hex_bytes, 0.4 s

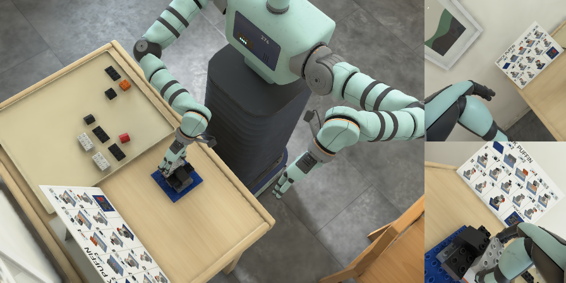R -26 1385 608, 0 100 -2, -75 -1 -66, 58, tips 13 6 105, 17 77 107, 3 76 105. L 262 1035 420, 0 100 0, 72 0 69, 81, tips 13 10 103, 18 -89 104, 3 -90 105. Base. Camera 2324, 6 89 45, 100 -7 0

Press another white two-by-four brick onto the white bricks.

8038038168097FC80679580D8118008007EF8007FB8197FF800800800800800800000800800800800800800800800800800800800
